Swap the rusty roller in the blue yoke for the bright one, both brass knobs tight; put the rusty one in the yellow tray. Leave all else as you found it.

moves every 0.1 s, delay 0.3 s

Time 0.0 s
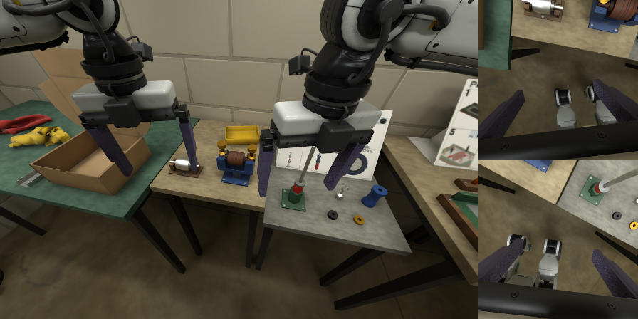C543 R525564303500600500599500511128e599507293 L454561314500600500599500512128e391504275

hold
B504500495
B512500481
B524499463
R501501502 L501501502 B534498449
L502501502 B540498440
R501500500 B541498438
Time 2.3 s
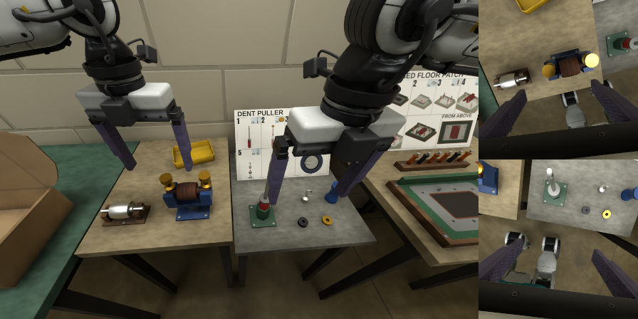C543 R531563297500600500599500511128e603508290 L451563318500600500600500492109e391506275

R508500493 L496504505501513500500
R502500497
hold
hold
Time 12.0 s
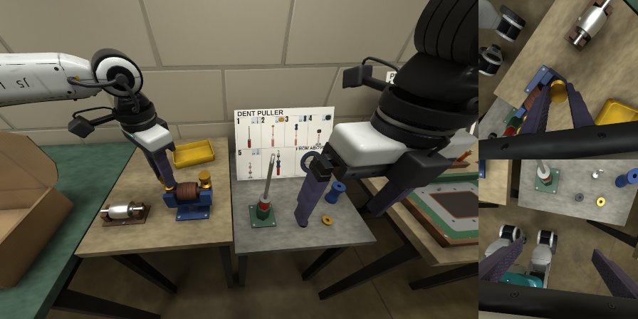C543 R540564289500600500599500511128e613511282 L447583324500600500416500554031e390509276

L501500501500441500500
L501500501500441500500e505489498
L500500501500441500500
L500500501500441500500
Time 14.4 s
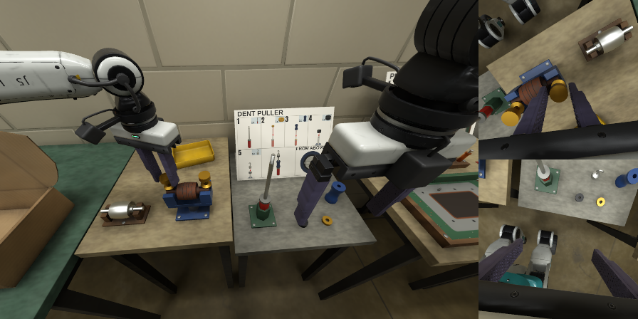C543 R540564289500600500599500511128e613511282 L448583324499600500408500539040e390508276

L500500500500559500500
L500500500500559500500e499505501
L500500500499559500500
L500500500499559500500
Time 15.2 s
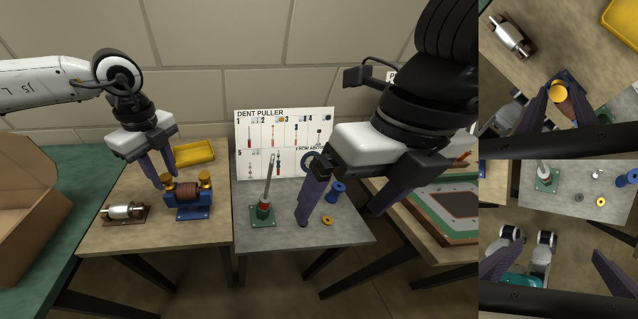C543 R540564289500600500599500511128e613511281 L448583324500600500557500582040e389515277

L500500500500559500500
L500500500500559500500e500504501
L500500500500555500478
L500500500500535500500
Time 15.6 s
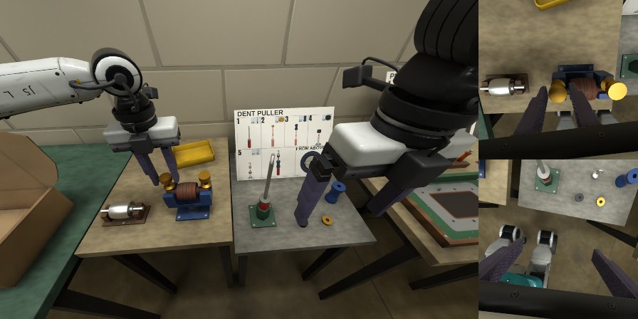C543 R540564289500600500599500511128e613511282 L448583324500600500598500518040e388517277

hold
hold
hold
hold
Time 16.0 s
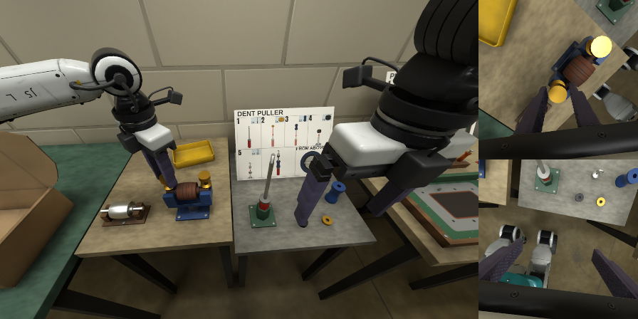C543 R540564289500600500599500511128e613511282 L448582324500600500580500440040e388519278

hold
hold
hold
hold
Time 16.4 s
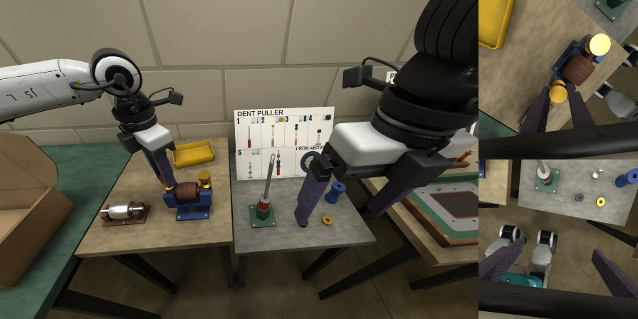C543 R540564289500600500599500511128e613511281 L448583324500600500578500437031e388519278

L500500500500476500500
L500500500500451500500e502493500
L501500500500442500500
L501500500500441500500
L501500500500441500500
L501500500500441500500
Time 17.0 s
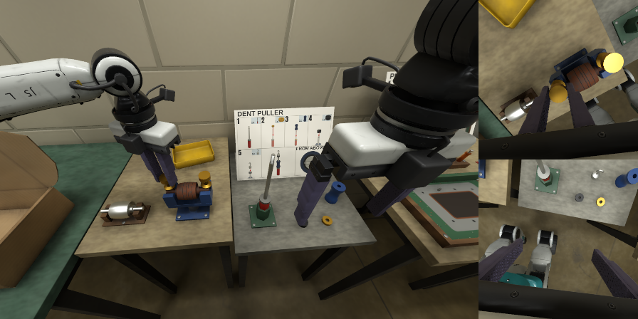C543 R540564289500600500599500511128e613511282 L448583324500600500598500479031e388518278

L501500500500441500500e502492499
L501500500500441500500
L501500500500441500500
L501500500500441500500
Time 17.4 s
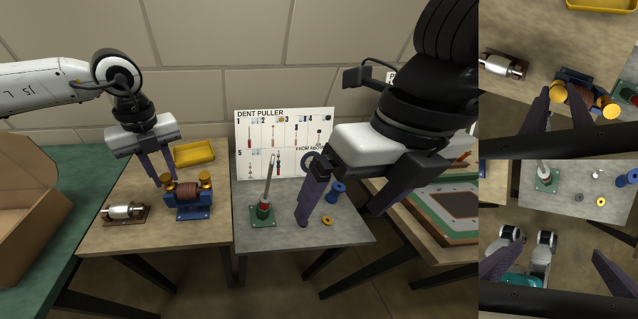C543 R540564289500600500599500511128e613511282 L448583324500600500578500563031e389516277

L501500500500441500500e502491499
L501500500500441500500
L501500500500441500500
L501500500500440500500
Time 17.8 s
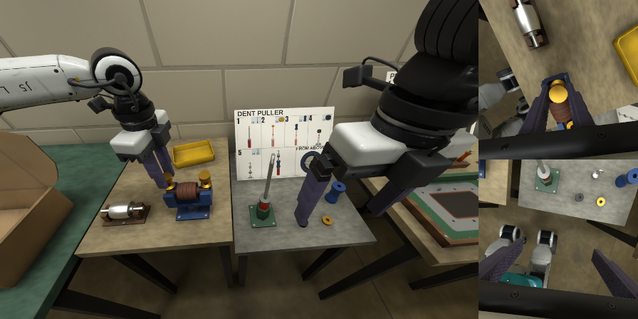C543 R540564289500600500599500511128e613511282 L448582324500600500501500600031e389513277

L501500500500440500500e504491499
L501500500500441500500
L501500500500441500500
L501500500500441500500
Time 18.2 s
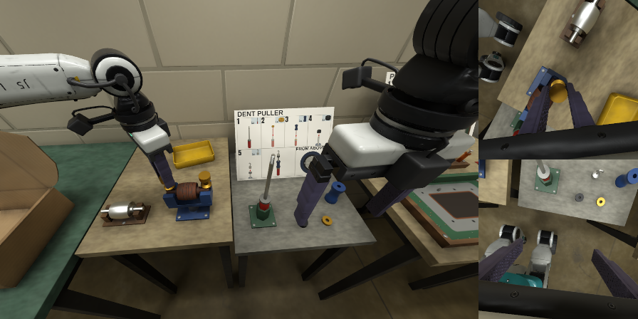C543 R540564289500600500599500511128e613511282 L448583324500600500422500563031e390510276

L501500500500441500500e505489499
L501500500500441500500
L501501500500441500500
L500501500500441500500
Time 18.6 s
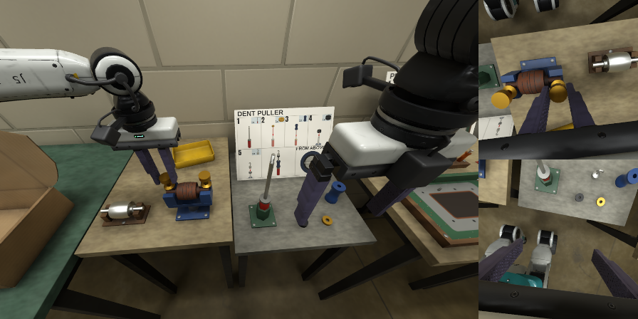C543 R540564289500600500599500511128e613511282 L448582324500600500402500479031e391506275

L500501500500441500500e506488498
L500501500500441500500
L500501500500441500500
L500501500500445500510
